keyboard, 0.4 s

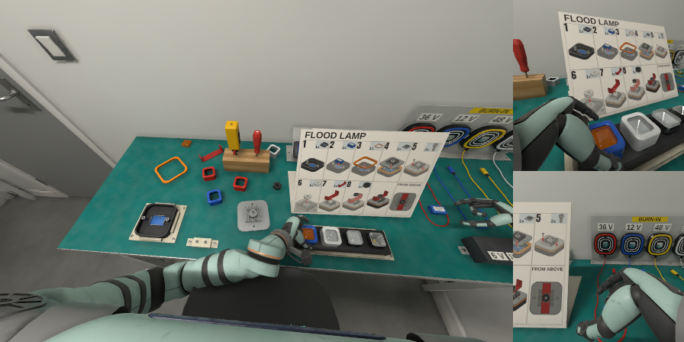R 606 486 202, -64 72 27, 38 0 93, 34, tips 13 7 104, 12 70 105, 5 37 62. L 152 530 157, 71 70 -6, -7 -2 -100, 44, tips 11 -1 104, 12 -78 105, 5 -36 57. Base. Camera 597, -1 80 59, 100 1 0

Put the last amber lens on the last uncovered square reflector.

L> a48 r31 w18 q4 x8 thumb 1 -6 0 index 1 7 0 middle 0 0 3
